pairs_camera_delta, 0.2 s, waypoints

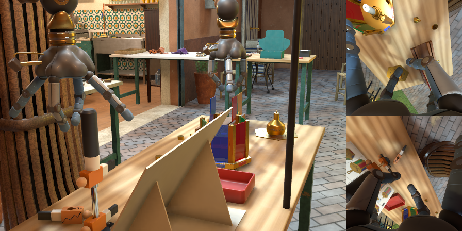R -246 14 928, 2 97 24, 20 -24 95, 35, tips 0 -27 179, 146 0 157, 0 27 179, -146 0 158. L 204 -106 1457, 4 97 25, -100 2 10, 20, tips 0 20 179, 146 0 158, 0 -20 179, -141 0 162. Base. Camera 474, -2 -97 -24

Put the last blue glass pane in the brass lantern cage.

R: position x=+0 y=+0 z=+0 grip=-1 thumb thumb_x=+0 thumb_y=+0 thumb_z=+0 index index_x=+0 index_y=+0 index_z=+0 middle middle_x=+0 middle_y=-1 middle_z=-1 ring ring_x=+0 ring_y=+0 ring_z=+0 | L: position x=-9 y=-9 z=+64 rotation rx=+0.1 ry=+4.7 rz=+1.7 grip=-1 thumb thumb_x=+0 thumb_y=-1 thumb_z=+0 index index_x=-1 index_y=+0 index_z=+0 middle middle_x=+0 middle_y=+0 middle_z=+0 ring ring_x=-5 ring_y=+0 ring_z=-4 | base forward=+0 left=+0 turn_left=+0.0
